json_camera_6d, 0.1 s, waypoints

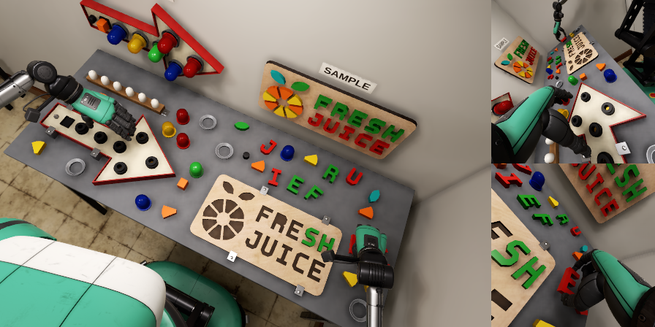R 316 231 910, 11 43 89, 28 -88 39, 31, tips 15 15 124, 15 78 126, 6 45 63, -10 42 56, -22 42 51. L -385 -93 906, -5 40 91, -96 -27 6, 96, tips 15 12 123, 21 -106 124, 4 -106 125, -13 -107 122, -28 -104 102. Base. Camera 960, 7 -41 -91
{"right": {"position": [0.316, 0.231, 0.910], "rotation": [-0.953, -0.206, 0.221, 0.280, -0.878, 0.389], "gripper": 0.031, "thumb": [0.015, 0.015, 0.124], "index": [0.015, 0.078, 0.126], "middle": [0.006, 0.045, 0.063], "ring": [-0.010, 0.042, 0.056], "little": [-0.022, 0.042, 0.051]}, "left": {"position": [-0.385, -0.093, 0.906], "rotation": [-0.273, 0.876, -0.399, -0.961, -0.270, 0.064], "gripper": 0.096, "thumb": [0.015, 0.012, 0.123], "index": [0.021, -0.106, 0.124], "middle": [0.004, -0.106, 0.125], "ring": [-0.013, -0.107, 0.122], "little": [-0.028, -0.104, 0.102]}, "base": [0.000, 0.000, 0.000]}

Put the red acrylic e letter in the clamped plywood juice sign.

{"right": {"position": [0.244, 0.270, 0.895], "rotation": [-0.923, -0.291, 0.253, 0.372, -0.843, 0.387], "gripper": 0.016, "thumb": [0.017, 0.038, 0.120], "index": [0.017, 0.057, 0.122], "middle": [0.006, 0.044, 0.063], "ring": [-0.010, 0.044, 0.056], "little": [-0.021, 0.041, 0.051]}, "left": {"position": [-0.384, -0.094, 0.905], "rotation": [-0.266, 0.877, -0.400, -0.962, -0.268, 0.054], "gripper": 0.096, "thumb": [0.015, 0.012, 0.123], "index": [0.021, -0.106, 0.124], "middle": [0.004, -0.106, 0.125], "ring": [-0.013, -0.107, 0.122], "little": [-0.028, -0.104, 0.102]}, "base": [0.000, 0.000, 0.000]}
